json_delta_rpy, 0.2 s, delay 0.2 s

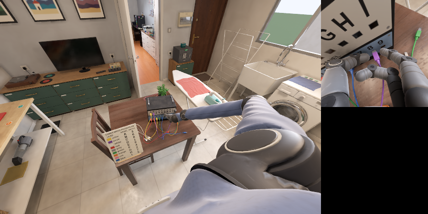R 745 -567 820, 62 -28 -73, -69 -63 -35, 1, tips 0 -24 167, 15 23 178, -15 -25 119. Base. Camera 125 -55 1736, 61 -39 -69, -54 -84 0

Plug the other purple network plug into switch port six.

{"arm": {"position": {"x": -2.9, "y": -0.7, "z": 4.7}, "grip": 0.02, "thumb": {"thumb_x": 0.0, "thumb_y": 0.0, "thumb_z": 0.9}}}
